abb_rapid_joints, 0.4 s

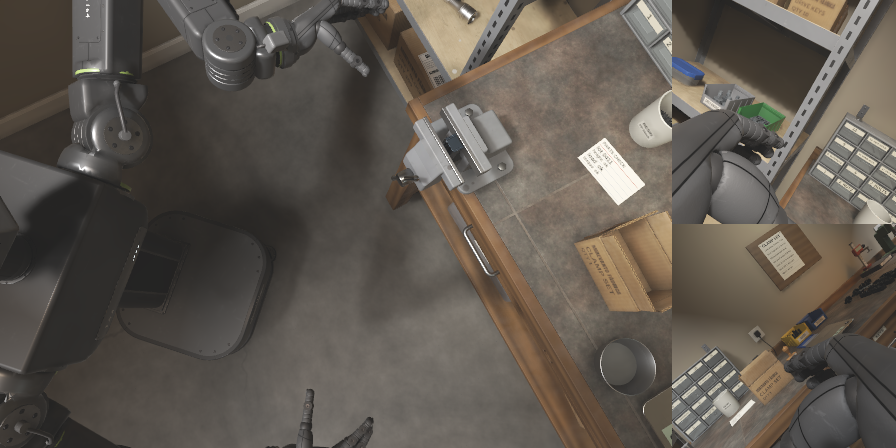R joints 21 28 -12 120 63 -42 65, 529 -80 183, 13 99 -8, 99 -12 10, 81, tips 13 -10 103, 18 89 104, 3 90 105, -11 90 102, -24 88 86. L joints 45 115 -22 142 -136 80 -19, 415 442 339, 94 7 -33, 4 -100 -7, 81, tips 13 10 103, 18 -89 104, 3 -90 105, -11 -90 102, -24 -88 86. Torso joints 655. Camera 478 67 936, -5 17 -98, 95 30 0
T_ROB_R: MoveAbsJ [20.8,27.6,-11.8,119.8,63.4,-42.2,64.6], vmax, fine, tool0;
T_ROB_R: g_MoveTo 80.6;
T_ROB_R: Set_thumb [12.5,-10.3,103.3];
T_ROB_R: Set_index [17.8,89.0,104.3];
T_ROB_R: Set_middle [3.3,89.6,105.3];
T_ROB_R: Set_ring [-10.6,89.9,102.2];
T_ROB_R: Set_little [-23.6,87.8,85.8];
T_ROB_L: MoveAbsJ [45.0,115.5,-22.1,142.0,-136.0,80.1,-18.7], vmax, fine, tool0;
T_ROB_L: g_MoveTo 80.6;
T_ROB_L: Set_thumb [12.9,10.2,103.4];
T_ROB_L: Set_index [17.8,-89.1,104.2];
T_ROB_L: Set_middle [3.3,-89.5,105.3];
T_ROB_L: Set_ring [-10.6,-90.1,102.1];
T_ROB_L: Set_little [-23.6,-87.9,85.7];
Set_torso [654.7];

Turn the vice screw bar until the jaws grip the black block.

T_ROB_L: MoveAbsJ [44.9,115.4,-21.9,142.0,-135.8,80.3,-18.7], vmax, fine, tool0;
T_ROB_L: g_MoveTo 38.8;
T_ROB_L: Set_thumb [58.4,-73.7,70.8];
T_ROB_L: Set_index [22.4,-119.2,82.8];
T_ROB_L: Set_middle [3.3,-124.5,89.7];
T_ROB_L: Set_ring [-14.2,-116.9,86.8];
T_ROB_L: Set_little [-30.3,-98.7,77.0];
